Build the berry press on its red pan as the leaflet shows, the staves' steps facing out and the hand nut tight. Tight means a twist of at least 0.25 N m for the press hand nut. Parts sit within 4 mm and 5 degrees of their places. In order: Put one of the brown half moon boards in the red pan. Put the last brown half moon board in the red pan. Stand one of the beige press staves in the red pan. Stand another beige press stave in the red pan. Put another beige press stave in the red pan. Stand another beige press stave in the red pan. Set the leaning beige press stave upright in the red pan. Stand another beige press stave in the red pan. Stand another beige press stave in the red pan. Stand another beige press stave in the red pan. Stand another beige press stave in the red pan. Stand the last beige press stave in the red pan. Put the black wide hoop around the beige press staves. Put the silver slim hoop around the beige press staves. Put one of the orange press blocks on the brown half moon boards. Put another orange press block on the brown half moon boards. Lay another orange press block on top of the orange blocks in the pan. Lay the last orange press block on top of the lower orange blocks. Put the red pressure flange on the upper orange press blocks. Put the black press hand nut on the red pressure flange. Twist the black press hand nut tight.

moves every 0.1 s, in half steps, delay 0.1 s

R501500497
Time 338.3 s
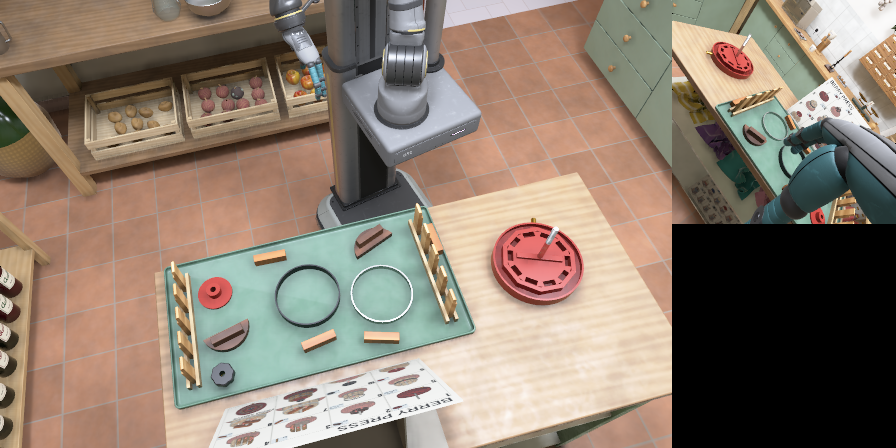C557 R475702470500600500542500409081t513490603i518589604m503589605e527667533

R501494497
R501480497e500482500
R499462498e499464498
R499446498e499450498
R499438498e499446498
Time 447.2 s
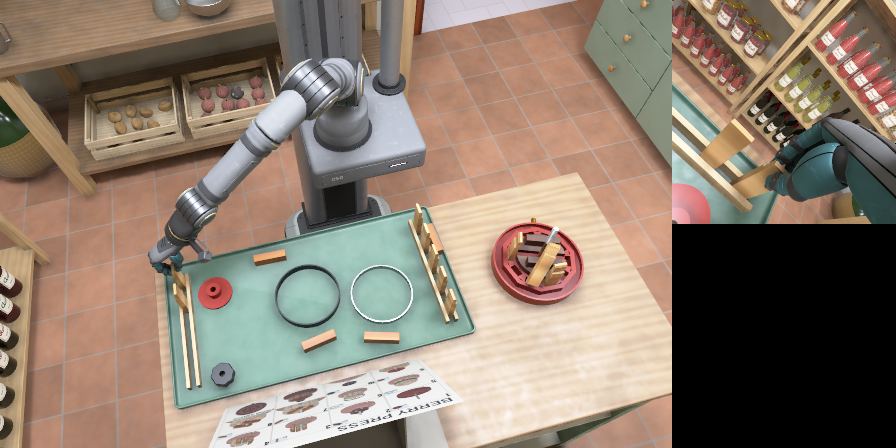C557 R395755385500600500402500478004t513533605i519549606m503549605e478671430

R500452500
R500446500
R500450500
R500462500
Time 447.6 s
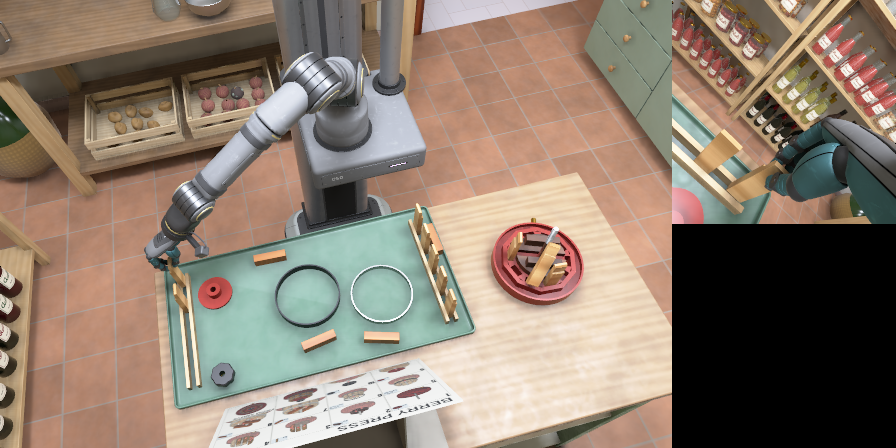C557 R395749385500600500402500478004t513533605i519549606m503549605e479668432

hold
hold
hold
hold
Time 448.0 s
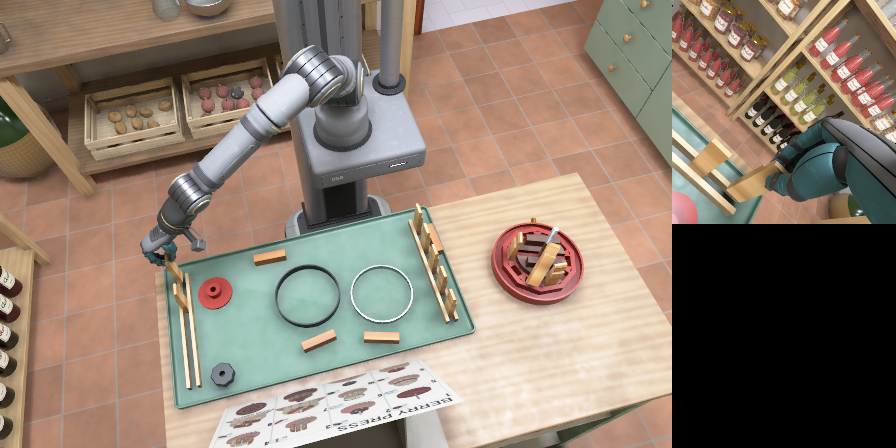C557 R395744385500600500402500478004t513533605i519549606m503549605e480667434

R515486499500496500500
R533474498500490500500
R563460497500482500500
R591452497500474500500
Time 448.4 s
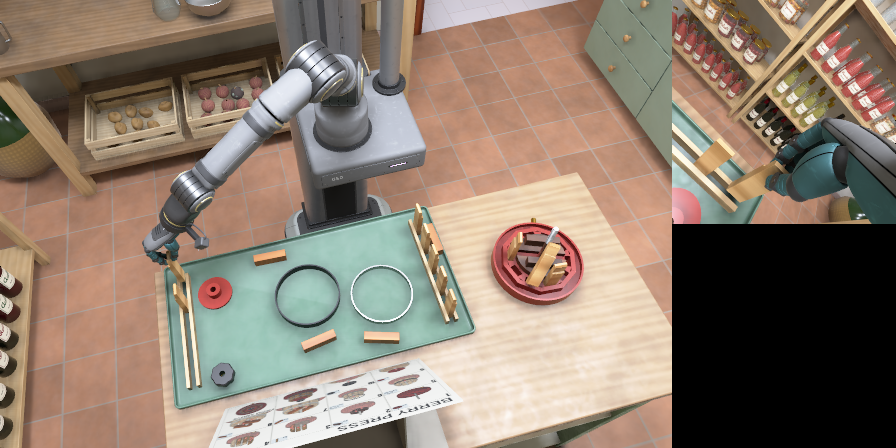C557 R398742385500600500403500475004t513533605i519549606m503549605e481665435

R613450498500468500500
R625450497500464500500
R632454499500462500500
R636454497502462499500
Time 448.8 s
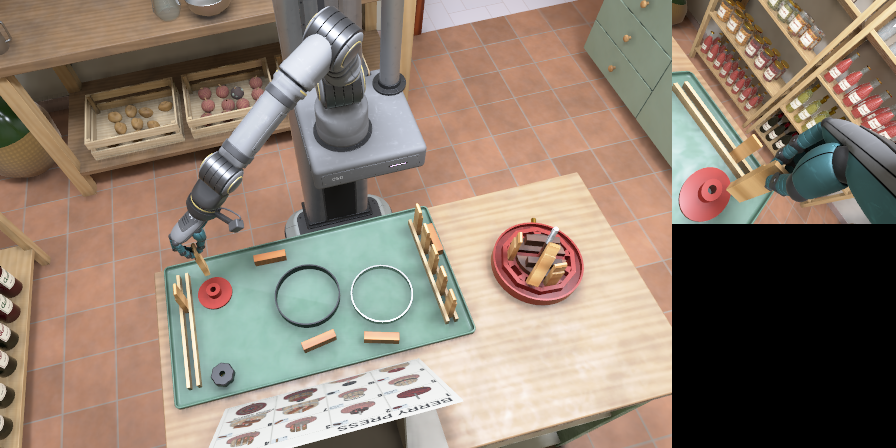C557 R416734384499600499409499458004t513533605i519549606m503549605e489656446

R639456498502462499500
R640458498501460497500
R641460500501460497500
R639460498501460497500
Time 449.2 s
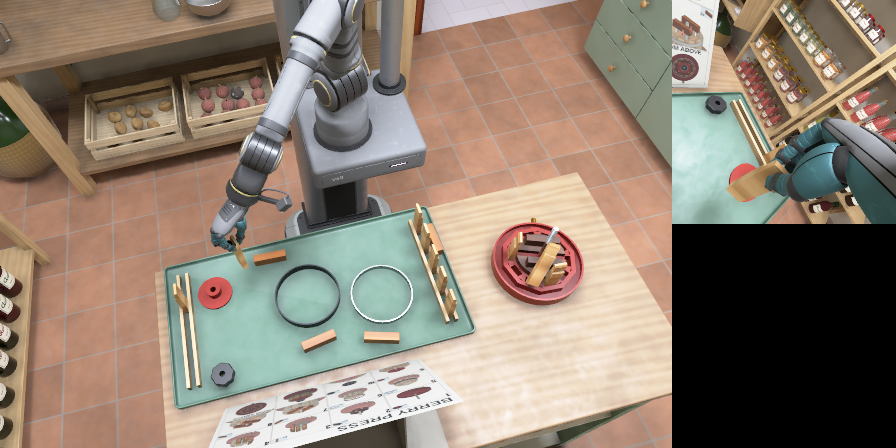C557 R439726384499600499421499439004t513533605i519549606m503549605e491649464

R636456497500460500500
R638452496500460500500
R640452496500460500500
R640452496500460500500
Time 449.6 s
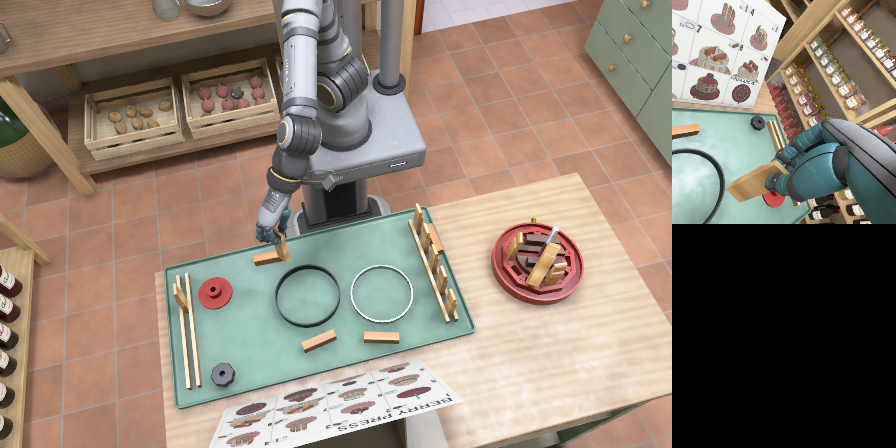C557 R461720384500600499437499423004t513533605i519549606m503549605e478649480

R640454498500460500500
R640456498500460500500e486504503
R640458498500460500500e493502492
R640458496499460498500
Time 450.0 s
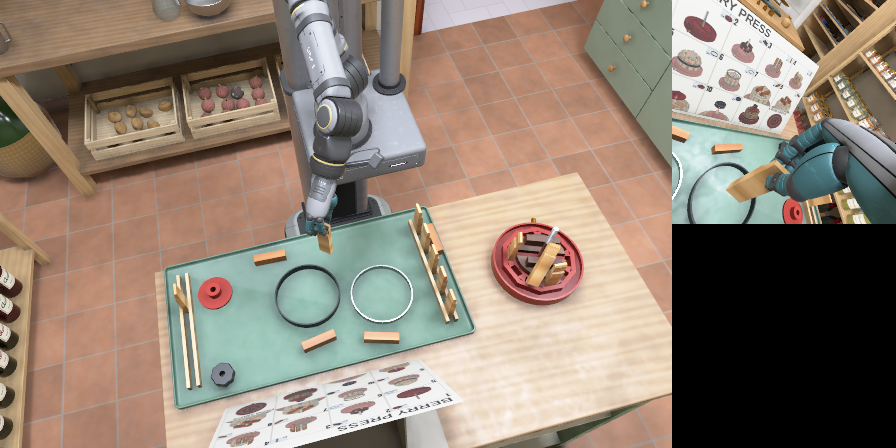C557 R484712383499600499455499411004t513533605i519549606m503549605e475650483

R640458496499460498500
R642460495499460498500
R642462497500458500500
R642464497502458499500
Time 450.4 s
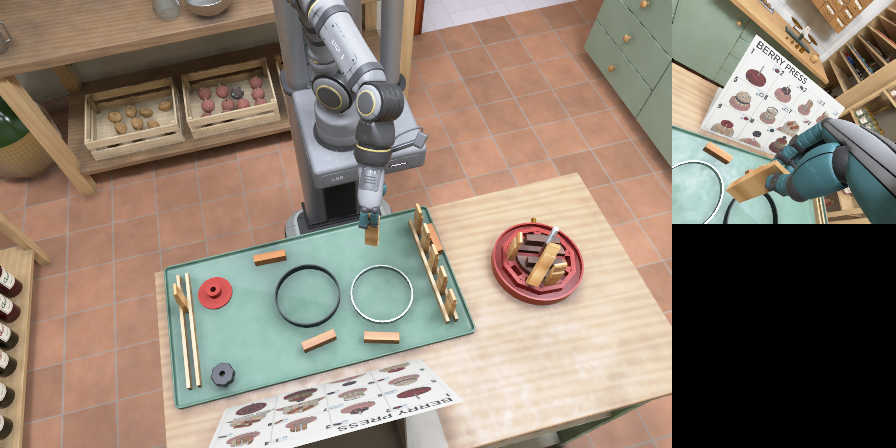C557 R507705383500600499477499403004t513533605i519549606m503549605e476649480

R642464497499458498500
R640464496499460498500
R640466496499460498500
R642468497499460498500
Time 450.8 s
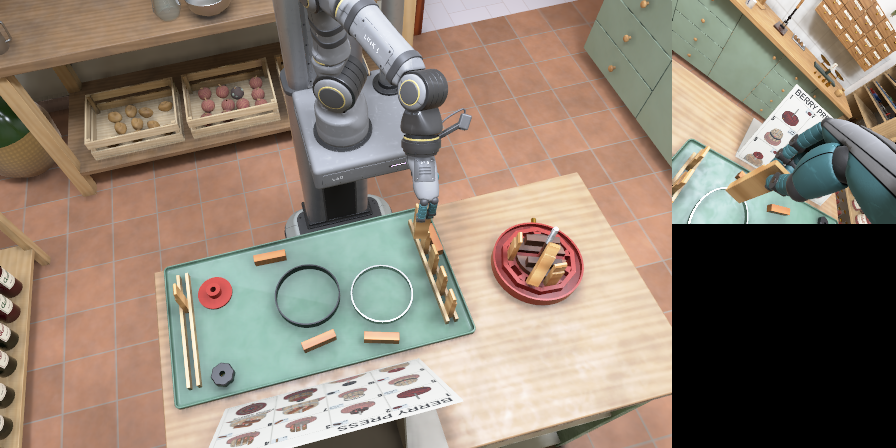C557 R531700382500600499500499400004t512533605i519549606m503549605e484648476

R642470497499458498500
R642472497499458498500
R642474495499458498500
R642476495499458498500
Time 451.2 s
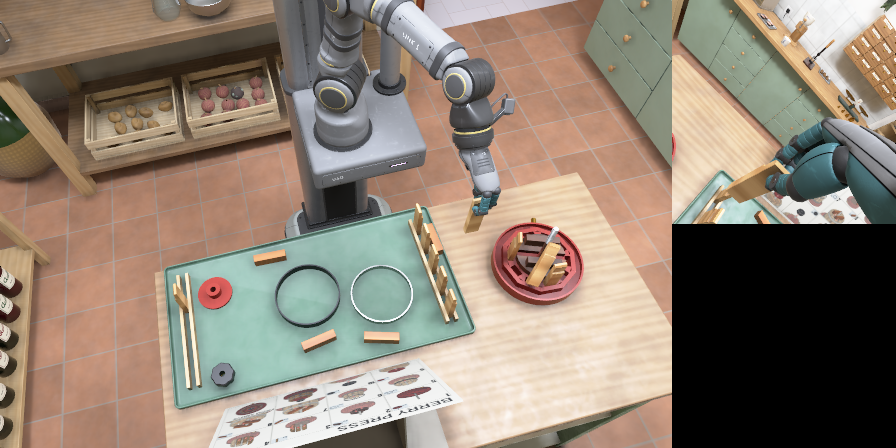C557 R554695382500600499523499403004t512533605i519549606m503549605e497649471

R644478496499458498500e594532466
R643482494499458498500e594540460
R644488496499458498500
R643494494499458498500
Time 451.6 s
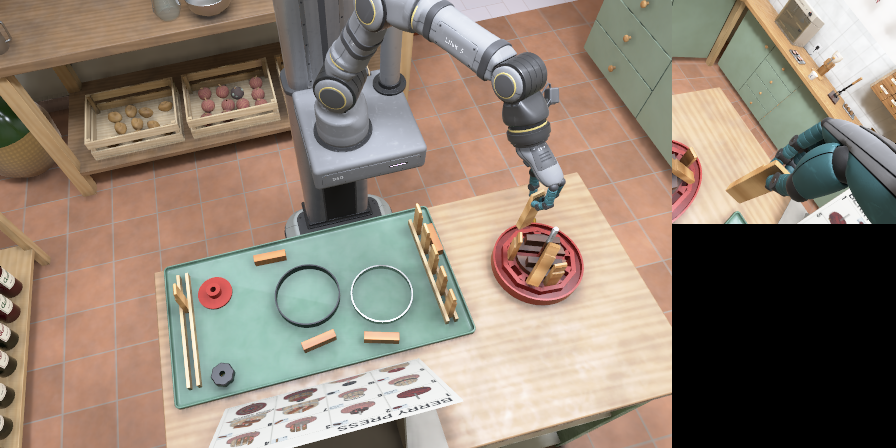C557 R578691382501600499545499411004t512533605i519549606m503549605e512653466

R637510495499460498500
R626532494499462498500
R601562496501470497500
R575590495501478497500
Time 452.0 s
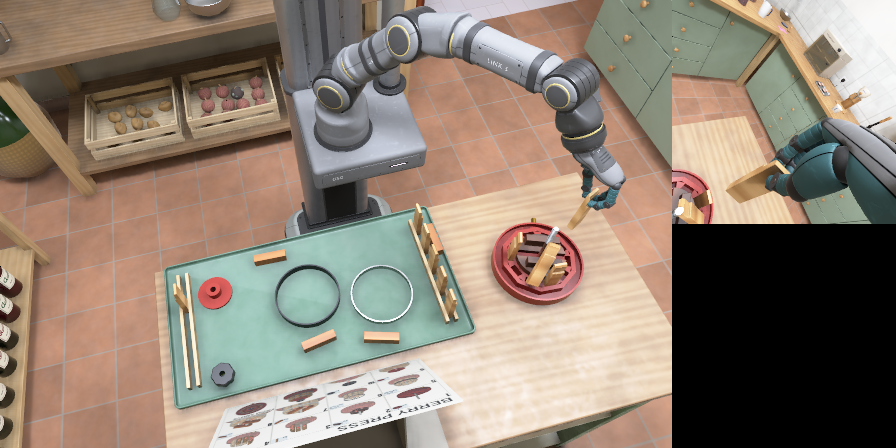C557 R601694381501600499564499423004t512533605i519549606m503549605e526664455

R547606495501486497500
R531614497499490498500
R520614497
R513614499499496498500
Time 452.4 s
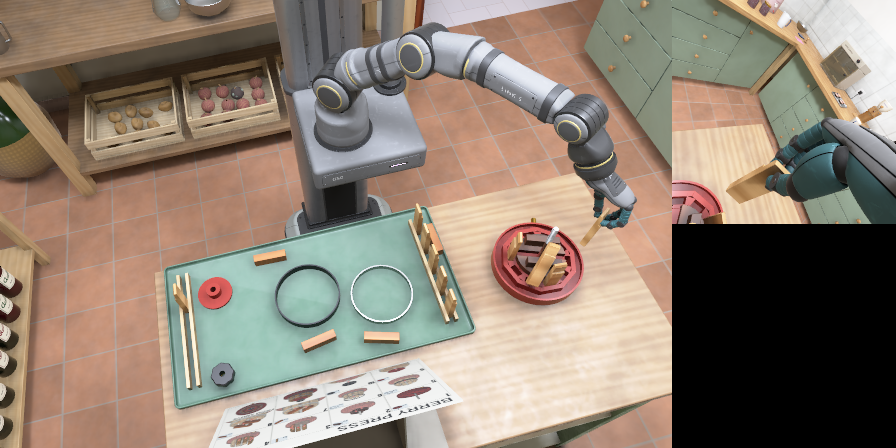C557 R610711381501600500571499429004t512533605i519549606m503549605e532670452

R508612499
R504608500
R500602500
R498596501500498500500
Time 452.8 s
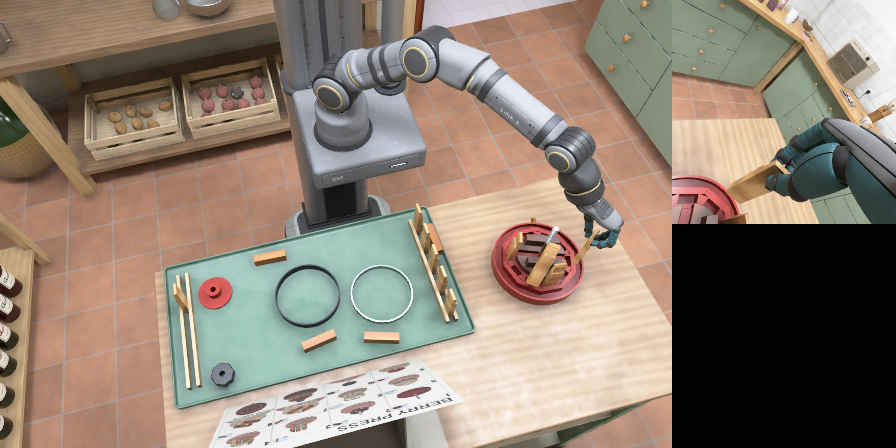C557 R611729381502600499572498430004t512533605i519549606m503549605e533672452

R496580501
R494564502
R494540502
hold
